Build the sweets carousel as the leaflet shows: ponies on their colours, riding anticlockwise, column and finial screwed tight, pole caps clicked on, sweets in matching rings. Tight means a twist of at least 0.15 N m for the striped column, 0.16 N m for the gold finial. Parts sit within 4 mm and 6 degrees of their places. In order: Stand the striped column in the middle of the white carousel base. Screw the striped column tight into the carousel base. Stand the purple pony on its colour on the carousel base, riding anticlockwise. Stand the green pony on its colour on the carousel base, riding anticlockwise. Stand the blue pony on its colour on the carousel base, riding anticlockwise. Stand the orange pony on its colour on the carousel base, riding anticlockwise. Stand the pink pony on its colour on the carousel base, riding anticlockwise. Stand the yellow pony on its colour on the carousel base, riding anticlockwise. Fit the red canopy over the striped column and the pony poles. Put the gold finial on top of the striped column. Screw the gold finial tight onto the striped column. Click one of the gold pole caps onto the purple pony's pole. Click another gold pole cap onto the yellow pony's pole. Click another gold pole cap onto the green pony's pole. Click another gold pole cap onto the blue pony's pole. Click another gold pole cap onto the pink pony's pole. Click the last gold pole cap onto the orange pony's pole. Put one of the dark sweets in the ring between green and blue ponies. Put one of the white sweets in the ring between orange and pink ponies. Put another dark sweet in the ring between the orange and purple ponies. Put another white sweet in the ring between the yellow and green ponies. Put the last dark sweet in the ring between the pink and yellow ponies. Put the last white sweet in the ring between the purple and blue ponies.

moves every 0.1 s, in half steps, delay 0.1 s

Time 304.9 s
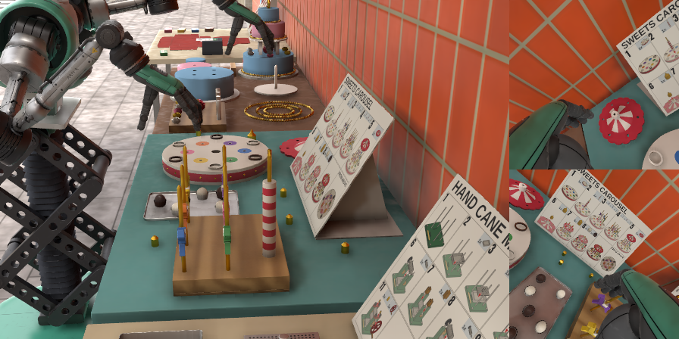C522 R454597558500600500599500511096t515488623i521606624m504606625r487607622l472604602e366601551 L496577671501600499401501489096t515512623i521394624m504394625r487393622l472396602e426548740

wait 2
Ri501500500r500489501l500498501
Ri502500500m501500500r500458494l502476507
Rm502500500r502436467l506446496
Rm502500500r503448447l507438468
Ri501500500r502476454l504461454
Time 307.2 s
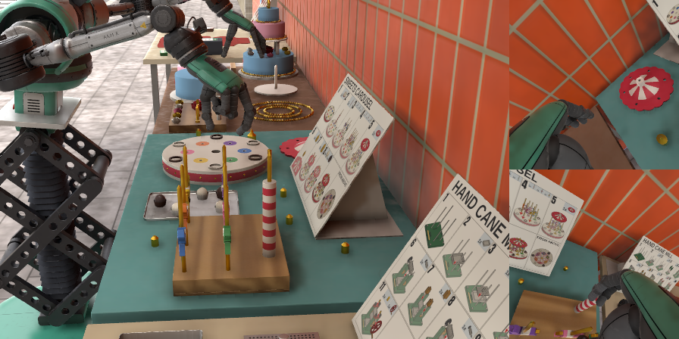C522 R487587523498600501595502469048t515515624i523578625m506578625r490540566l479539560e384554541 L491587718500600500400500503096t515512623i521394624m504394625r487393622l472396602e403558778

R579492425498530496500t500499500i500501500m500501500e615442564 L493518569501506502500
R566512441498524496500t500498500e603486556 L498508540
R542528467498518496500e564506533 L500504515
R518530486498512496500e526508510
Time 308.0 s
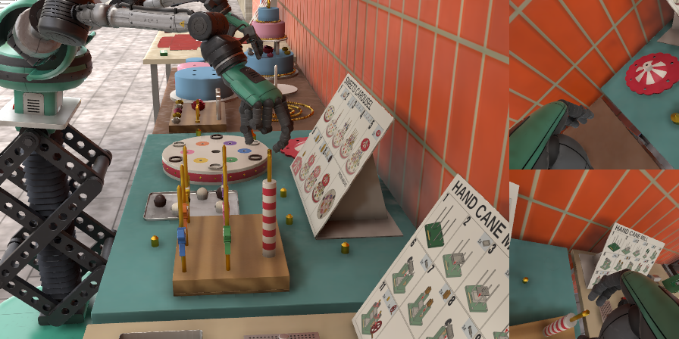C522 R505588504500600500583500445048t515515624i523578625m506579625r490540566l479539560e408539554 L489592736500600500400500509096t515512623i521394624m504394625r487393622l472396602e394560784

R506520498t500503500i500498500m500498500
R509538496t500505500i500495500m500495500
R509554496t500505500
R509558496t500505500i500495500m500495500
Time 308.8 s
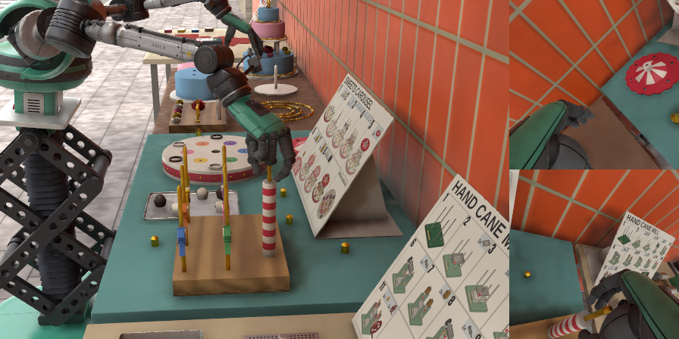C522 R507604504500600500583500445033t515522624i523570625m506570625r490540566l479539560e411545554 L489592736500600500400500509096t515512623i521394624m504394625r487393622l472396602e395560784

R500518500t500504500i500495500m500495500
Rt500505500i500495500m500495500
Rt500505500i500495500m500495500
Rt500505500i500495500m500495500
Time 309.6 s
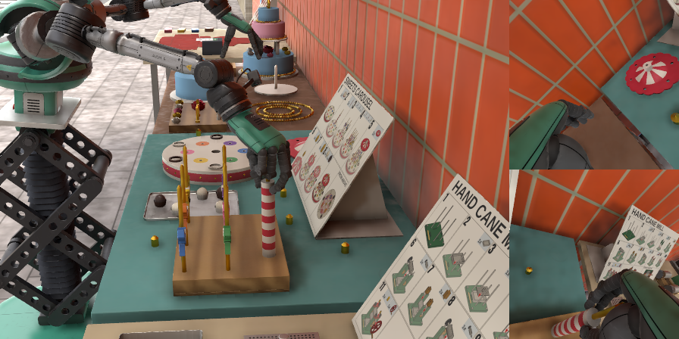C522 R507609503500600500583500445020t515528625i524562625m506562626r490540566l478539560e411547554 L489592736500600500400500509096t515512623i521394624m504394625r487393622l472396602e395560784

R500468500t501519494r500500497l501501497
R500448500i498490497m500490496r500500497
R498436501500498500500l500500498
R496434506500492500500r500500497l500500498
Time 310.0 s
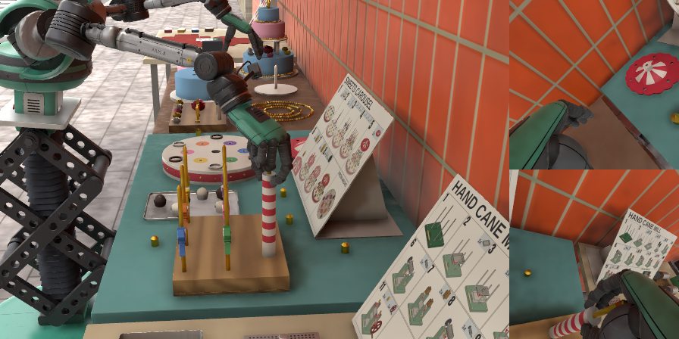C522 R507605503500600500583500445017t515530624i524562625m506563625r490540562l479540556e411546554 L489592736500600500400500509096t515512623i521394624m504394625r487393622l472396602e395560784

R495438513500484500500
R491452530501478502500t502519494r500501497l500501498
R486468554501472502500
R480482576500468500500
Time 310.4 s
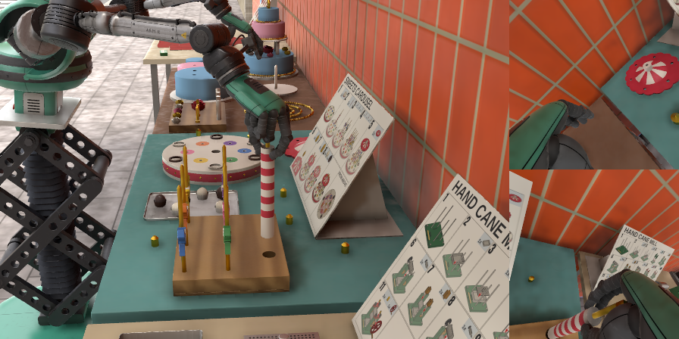C522 R506592506500600500588500453017t515530624i524562625m507562625r490540559l479540553e408542553 L489592736500600500400500509096t515512623i521394624m504394625r487393622l472396602e395560784

R475492594500462500500r500501498l500501498
R474496602500460500500
R473498605500458500500
R475498604501458502500r499502499
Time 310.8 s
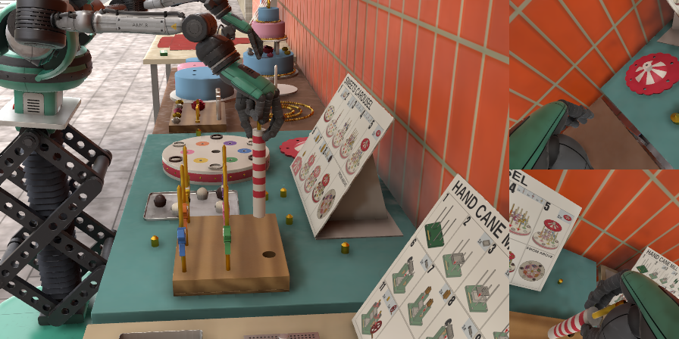C522 R502590523500600499597500476017t515530624i524562625m507562625r490541556l478542551e396541546 L489592736500600500400500509096t515512623i521394624m504394625r487393622l472396602e395560784

R474498602503458501500
R474498602503458501500
R473500605503458501500
R473498605501458502500
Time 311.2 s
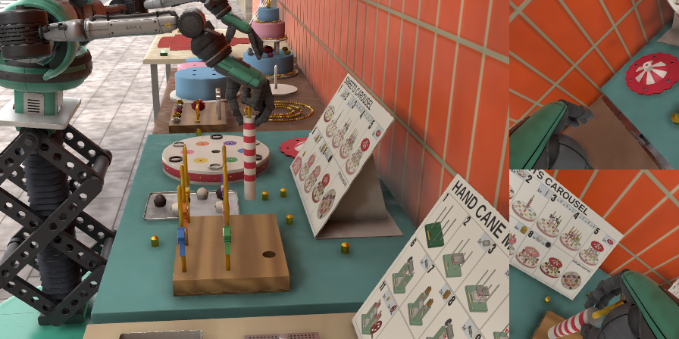C522 R498590541500600499600500500017t515530624i524562625m507562625r490543556l478542551e389547543 L489592736500600500400500509096t515512623i521394624m504394625r487393622l472396602e395560784

R473498605501458502500
R475498604500458500500
R474500602503460501500
R474498602503460501500
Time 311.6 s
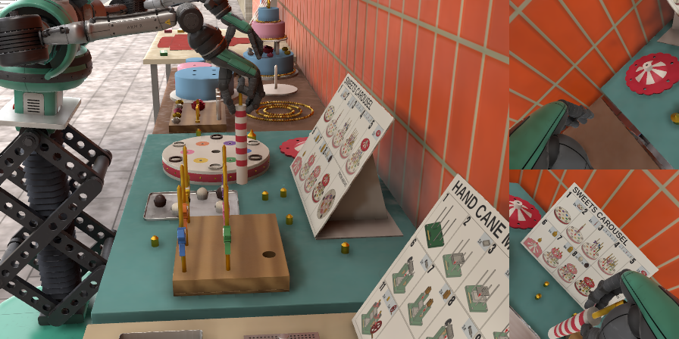C522 R492589565500600499595500532017t515530624i524562625m507562625r490543556l478542551e387549542 L489592736500600500400500509096t515512623i521394624m504394625r487393622l472396602e395560784

R474498602503458501500
R475498604500458500500
R475498604500458500500
R473498605501458502500
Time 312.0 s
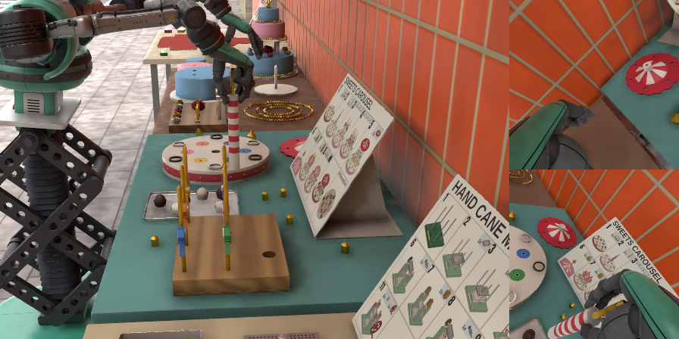C522 R487589585500600499582500558017t515530624i524562625m507562625r490543556l478542551e389545543 L489592736500600500400500509096t515512623i521394624m504394625r487393622l472396602e395560784

R475498604503458501500
R475498604503460501500
R474498602502460499500
R475498604502460499500
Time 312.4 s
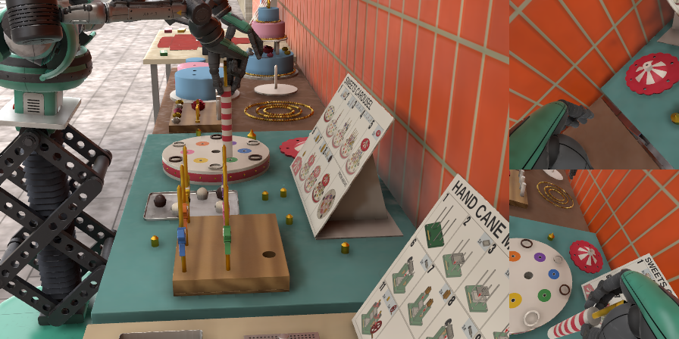C522 R482589606500600499562501579017t515530624i524562625m507562625r490543556l478542551e395538547 L489592736500600500400500509096t515512623i521394624m504394625r487393622l472396602e395560784

R475498604503458501500
R477498603503458501500
R476498602500460500500
R478504595500462500500
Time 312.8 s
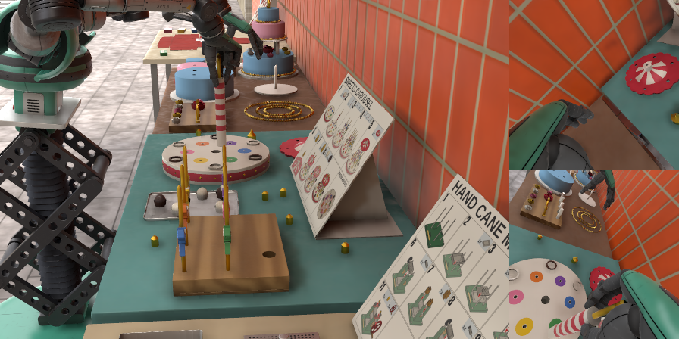C522 R477588627500600500537500593017t515530624i524562625m507562625r490543556l478542551e404532554 L489592736500600500400500509096t515512623i521394624m504394625r487393622l472396602e395560784

R481512582502466499500
R486524558503472501500
R493536534503478501500
R496536517503484501500
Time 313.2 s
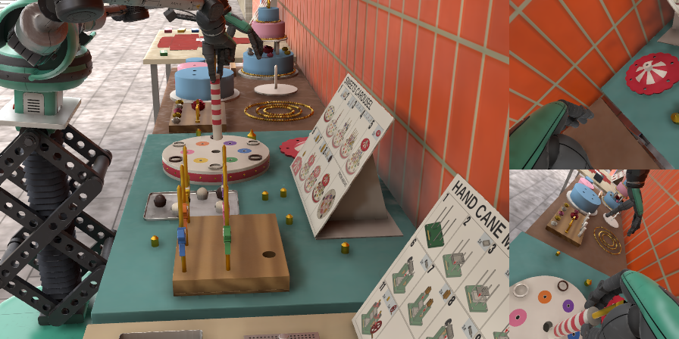C522 R473590642500600499516501599017t515530624i524562625m507562625r490543556l478542551e413530562 L489592736500600500400500509096t515512623i521394624m504394625r487393622l472396602e395560784

R499526507502492499500
R501512502
hold
R499500498500500500500
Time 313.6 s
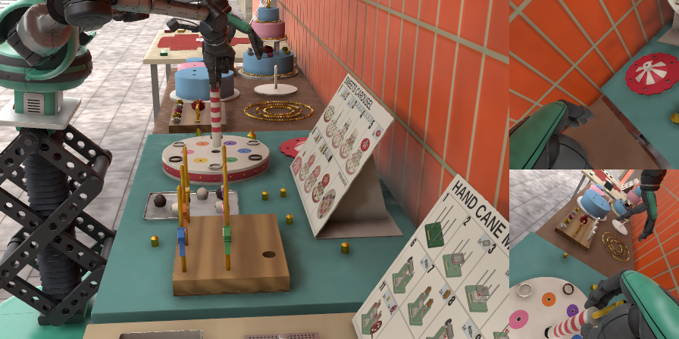C522 R473596645500600500506500600017t515530624i524562625m507562625r490543556l478542551e416532564 L489592736500600500400500509096t515512623i521394624m504394625r487393622l472396602e395560784

hold
hold
Rt503519494
R499502503
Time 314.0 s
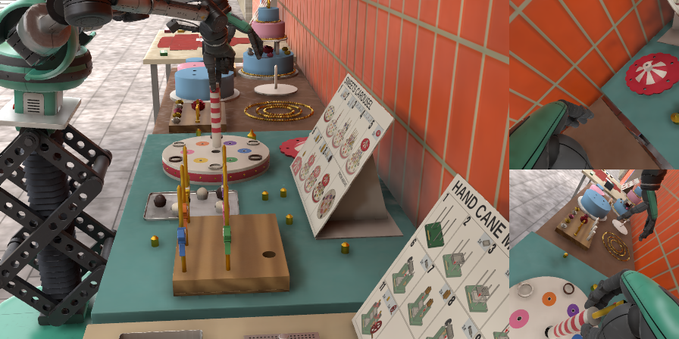C522 R473597645500600500506500600017t515530624i524562625m507562625r490543556l478542551e416532564 L489592736500600500400500509096t515512623i521394624m504394625r487393622l472396602e395560784

R499508503
R499512503501500502500
R499512503
R499510503499500503500
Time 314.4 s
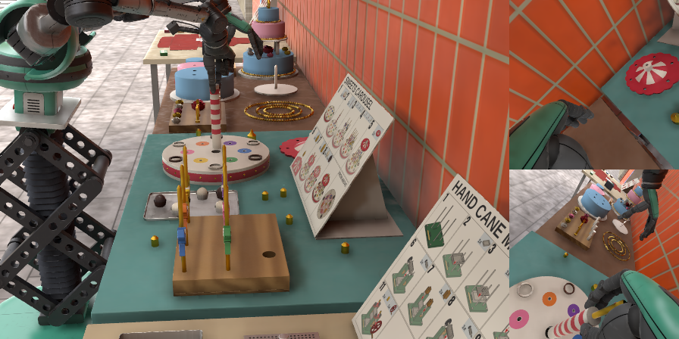C522 R473598646499600500507500600017t516530624i524562625m507562625r490543556l478542551e416532564 L489592736500600500400500509096t515512623i521394624m504394625r487393622l472396602e395560784

R498510501
R500510500
R500510500
R500512500
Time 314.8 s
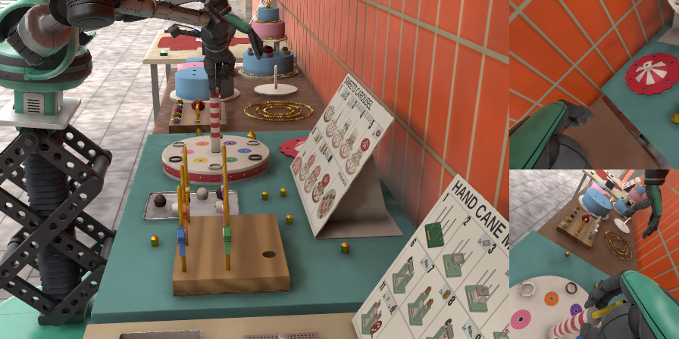C522 R472600646498600500506500600017t516530624i524562625m507562625r490543556l478542551e417533564 L489592736500600500400500509096t515512623i521394624m504394625r487393622l472396602e395560784

R500512500
R500512500
R500510500
R497510499
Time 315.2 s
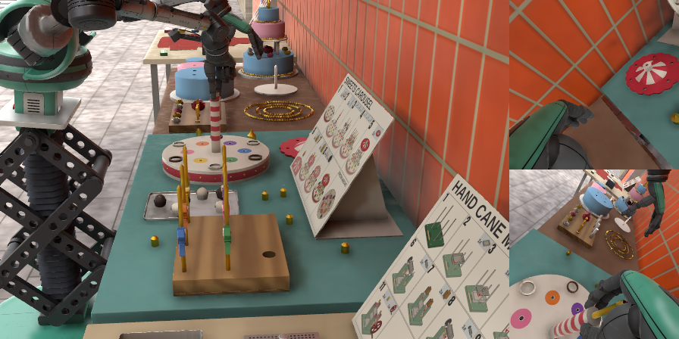C522 R473603646498600500506500600017t516530624i524562625m507562625r490543556l478542551e418534564 L489592736500600500400500509096t515512623i521394624m504394625r487393622l472396602e395560784

R497510499
R500512500
R500512500
R500512500
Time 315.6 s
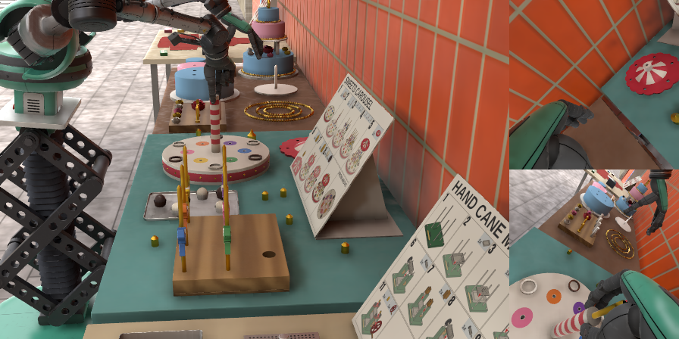C522 R472605646498600500506500600017t516530624i524562625m507562625r490543556l478542551e418535564 L489592736500600500400500509096t515512623i521394624m504394625r487393622l472396602e395560784

R500510500
R500510500
R500498500
hold
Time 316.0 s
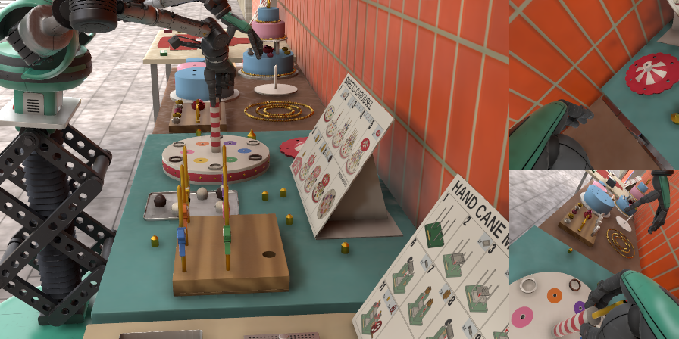C522 R472607646498600500507500600017t516530624i524562625m507562625r490543556l478542551e419535565 L489592736500600500400500509096t515512623i521394624m504394625r487393622l472396602e395560784

hold
hold
hold
hold
R499500498501514497500t501522492i498489496m499490496
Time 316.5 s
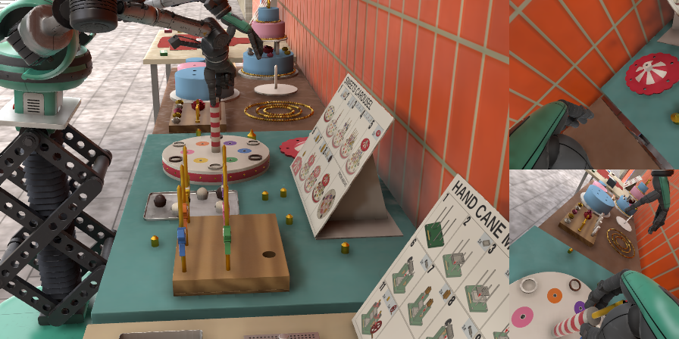C522 R472607646498600500506500600017t516530624i524562625m507562625r490543556l478542551e419535565 L489592736500600500400500509096t515512623i521394624m504394625r487393622l472396602e395560784

R499500498501530497500t502527489i498487495m499487494
R499500498501558497500t502528489i498486495
R500500500499580498500
R500500500499578498500e467392551
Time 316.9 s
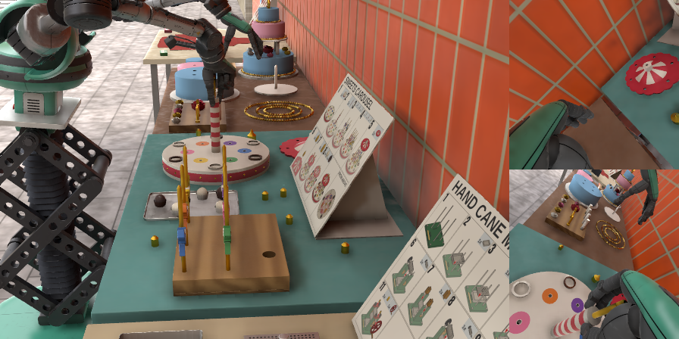C522 R472607646499600500526500596016t516531624i524562625m507562625r490543556l478542551e415532563 L489592736500600500400500509096t515512623i521394624m504394625r487393622l472396602e395560784

R502500499500558500500
R502500499500542500500
R501500497500538500500e486440558
R500500496498538501500e490468533
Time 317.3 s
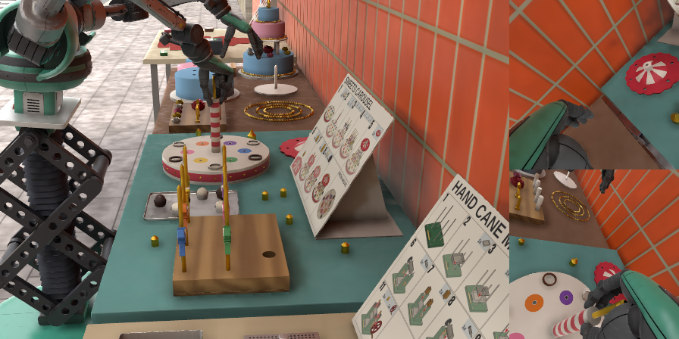C522 R472607646500600501565500576016t516530624i525561625m507562625r490543556l478542551e410513574 L489592736500600500400500509096t515512623i521394624m504394625r487393622l472396602e395560784

R501500497498538501500e496490511
R501500497500544500500e502500504
R501500497500554500500e508512492
R501500497500562500500e519528483
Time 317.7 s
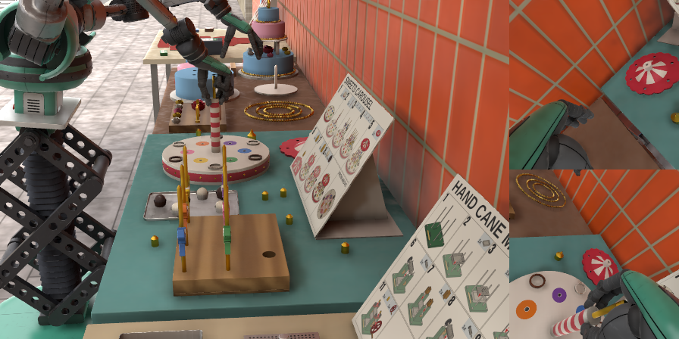C522 R472607646500600500582500557016t516531624i525562625m507562625r490543556l478542551e409509578 L489592736500600500400500509096t515512623i521394624m504394625r487393622l472396602e395560784

R501500497500568500500e530540483
R501500497500584500500e546548495
R501500497500602500500e562556513
R499500498500610500500e574566529
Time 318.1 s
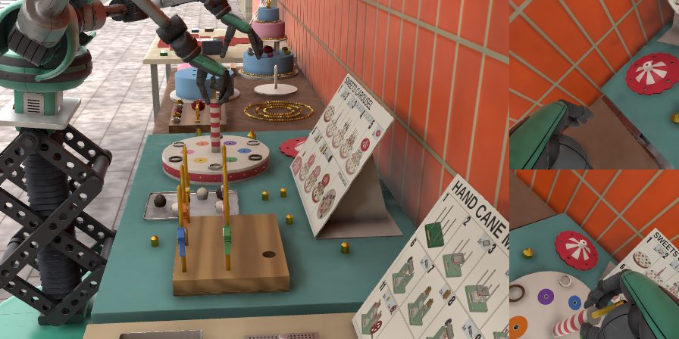C522 R472607646500600500599500513016t516531624i525562625m507562625r490543556l478542551e414516576 L489592736500600500400500509096t515512623i521394624m504394625r487393622l472396602e395560784

R498500496500608500500e572568541
R498500496500596500500e562566543
R497500497500576500500e550570531
R498500496499544503500e532556513
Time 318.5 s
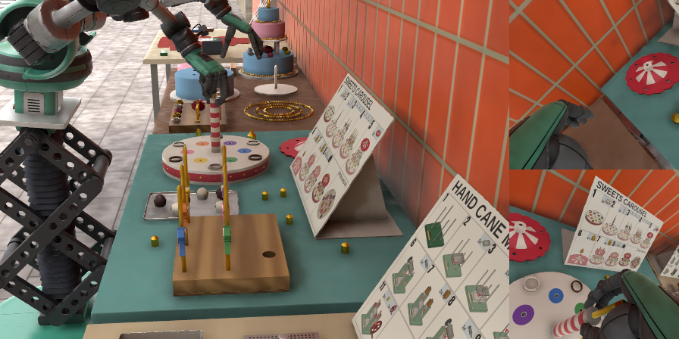C522 R472607646501600501587500450016t516530624i525561625m507562625r490543556l478542551e428529583 L489592736500600500400500509096t515512623i521394624m504394625r487393622l472396602e395560784

R498500496
hold
hold
R499498498500500500500
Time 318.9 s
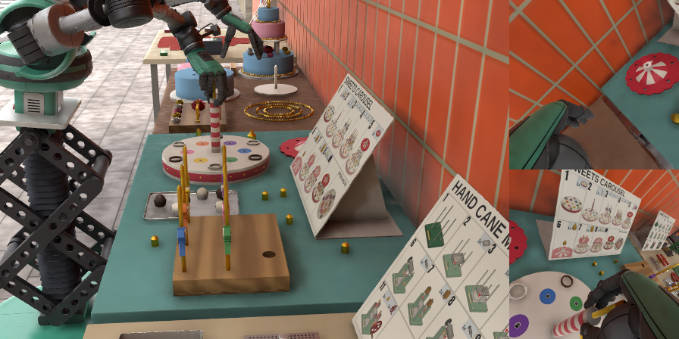C522 R472607646500600500570500428016t516530624i525561625m507562625r490543556l478542551e432536585 L489592736500600500400500509096t515512623i521394624m504394625r487393622l472396602e395560784

hold
hold
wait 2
R498500496500496500500t501516495i498492497m499492497
R497500497500490500500t500501500i500499500m500499500
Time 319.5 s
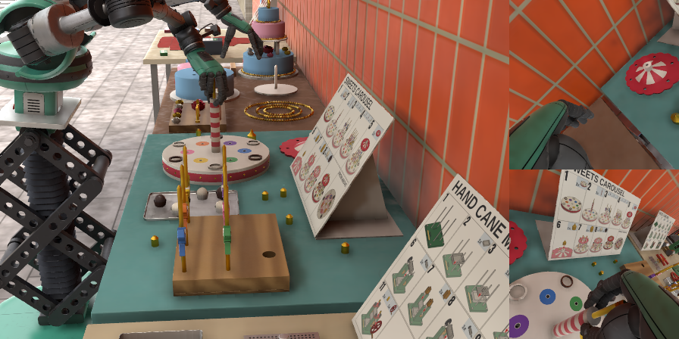C522 R472607646500600501570500428016t516530624i525561625m507562625r490543556l478542551e432536585 L489592736500600500400500509096t515512623i521394624m504394625r487393622l472396602e395560784

R498500496498476501500t500499500i500501500m500501500
R498502496499458503500t500499500i500502500m500502500
R498502496501430502500t499499500i500502500m500502500
R499500498500408500500t499499500i500502500m500503500e454498424
